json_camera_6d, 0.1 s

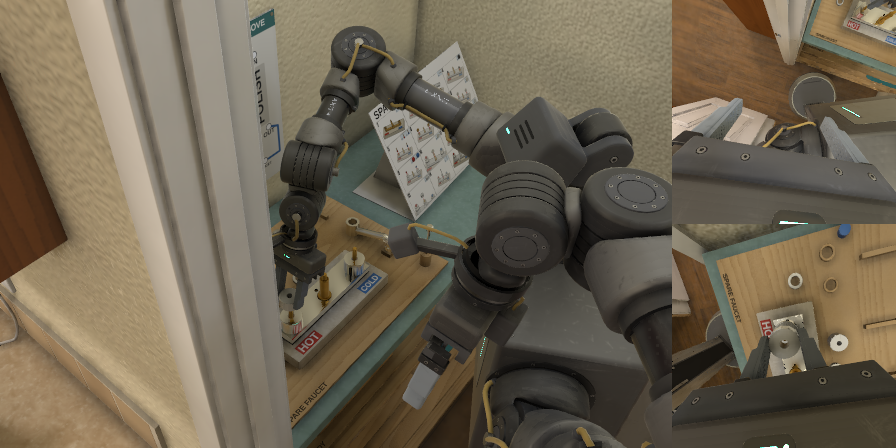R -90 140 1265, -16 84 52, -78 -43 45, 39. L 112 139 686, -20 69 69, 55 -51 66, 110. Base. Camera 1129, 0 -72 -69
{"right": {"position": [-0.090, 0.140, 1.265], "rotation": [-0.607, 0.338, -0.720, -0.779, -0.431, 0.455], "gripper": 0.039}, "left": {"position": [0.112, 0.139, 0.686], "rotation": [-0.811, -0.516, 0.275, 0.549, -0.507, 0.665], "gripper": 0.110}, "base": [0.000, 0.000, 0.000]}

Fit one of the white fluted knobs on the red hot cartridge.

{"right": {"position": [-0.090, 0.141, 1.266], "rotation": [-0.607, 0.337, -0.720, -0.779, -0.431, 0.455], "gripper": 0.031}, "left": {"position": [0.112, 0.139, 0.686], "rotation": [-0.811, -0.516, 0.276, 0.549, -0.507, 0.665], "gripper": 0.110}, "base": [0.000, 0.000, 0.000]}
